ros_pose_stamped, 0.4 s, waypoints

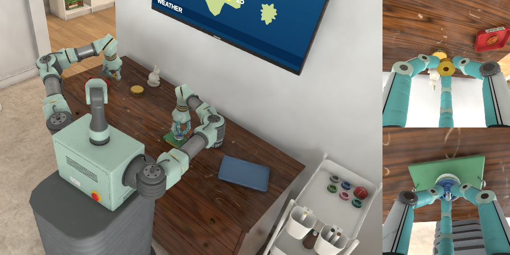R 555 -10 80, 0 0 -100, -69 -73 0, 12, tips 0 -13 146, 14 8 146, -12 7 147. L 559 419 226, 34 14 -93, -61 79 -10, 24, tips 0 20 147, 18 -10 146, -17 -10 146. Base. Camera -579 -641 1216, 68 34 -65, 53 -84 12
right_pose: {position: {x: 0.5547, y: -0.0104, z: 0.0796}, orientation: {x: -0.930, y: 0.369, z: -0.001, w: 0.000}}
right_gripper: {position: 0.0123}
right_thumb: {thumb_x: 0.0000, thumb_y: -0.0127, thumb_z: 0.1463}
right_index: {index_x: 0.0139, index_y: 0.0082, index_z: 0.1463}
right_middle: {middle_x: -0.0118, middle_y: 0.0069, middle_z: 0.1465}
left_pose: {position: {x: 0.5590, y: 0.4192, z: 0.2264}, orientation: {x: -0.327, y: 0.927, z: 0.009, w: 0.185}}
left_gripper: {position: 0.0239}
left_thumb: {thumb_x: 0.0000, thumb_y: 0.0195, thumb_z: 0.1469}
left_index: {index_x: 0.0176, index_y: -0.0098, index_z: 0.1457}
left_middle: {middle_x: -0.0175, middle_y: -0.0100, middle_z: 0.1464}
base: {forward: 0.0000, left: 0.0000, turn_left: 0.000}

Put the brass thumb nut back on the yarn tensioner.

right_pose: {position: {x: 0.5544, y: -0.0110, z: 0.0794}, orientation: {x: -0.928, y: 0.373, z: -0.001, w: 0.000}}
right_gripper: {position: 0.0239}
right_thumb: {thumb_x: 0.0000, thumb_y: -0.0201, thumb_z: 0.1465}
right_index: {index_x: 0.0200, index_y: 0.0119, index_z: 0.1466}
right_middle: {middle_x: -0.0177, middle_y: 0.0105, middle_z: 0.1467}
left_pose: {position: {x: 0.5586, y: 0.3739, z: 0.2196}, orientation: {x: -0.325, y: 0.928, z: 0.001, w: 0.183}}
left_gripper: {position: 0.0085}
left_thumb: {thumb_x: -0.0010, thumb_y: 0.0089, thumb_z: 0.1426}
left_index: {index_x: 0.0069, index_y: -0.0033, index_z: 0.1401}
left_middle: {middle_x: -0.0057, middle_y: -0.0025, middle_z: 0.1404}
